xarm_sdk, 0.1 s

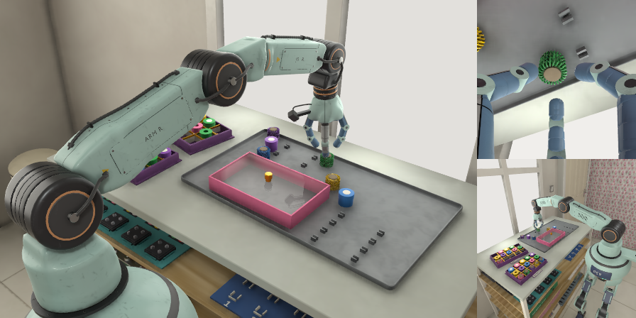R -92 -726 62, -4 -9 -100, 51 -86 6, 44, tips 0 -30 147, 26 15 147, -26 15 147. Base. Camera -697 314 737, 56 -64 -52, -76 -65 -2
arm.set_servo_cartesian([-92.2, -725.9, 62.3, 176.7, 4.6, 30.6])
arm.set_gripper_position(261)
arm.move_thumb(0.0, -30.0, 147.0)
arm.move_index(25.9, 15.0, 146.7)
arm.move_middle(-25.6, 14.7, 146.8)
base.move(0.0, 0.0, 0.0)

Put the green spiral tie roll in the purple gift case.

arm.set_servo_cartesian([-95.8, -725.7, 51.3, 176.7, 4.6, 30.6])
arm.set_gripper_position(262)
arm.move_thumb(0.0, -29.8, 146.9)
arm.move_index(25.8, 14.8, 146.6)
arm.move_middle(-25.5, 14.5, 146.7)
base.move(0.1, 0.0, 0.0)
